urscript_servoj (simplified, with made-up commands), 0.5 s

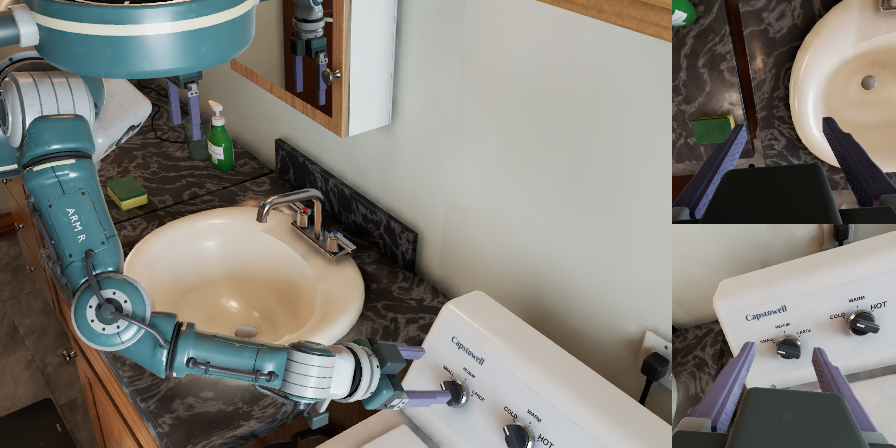R joints -12 40 27 65 97 -39 -49, 362 -501 1091, 86 1 -52, -17 -94 -29, 60. L joints 61 47 -62 74 69 -90 23, 397 295 1137, 0 0 -100, 0 -100 0, 80. Torso joints 831. Camera -161 -1009 1799, 49 68 -55, 81 -58 1
right: servoj([-0.2009, 0.7008, 0.4695, 1.1404, 1.6966, -0.6801, -0.8629])
right: rq_move(64)
left: servoj([1.0563, 0.8155, -1.0740, 1.2973, 1.2113, -1.5759, 0.3940])
left: rq_move(0)
set_torso([0.831])

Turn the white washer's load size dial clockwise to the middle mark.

right: servoj([-0.2386, 0.7258, 0.4690, 1.1949, 1.6905, -0.6657, -0.8000])
left: servoj([1.0778, 0.8245, -1.0715, 1.3155, 1.2233, -1.6024, 0.4024])
set_torso([0.785])
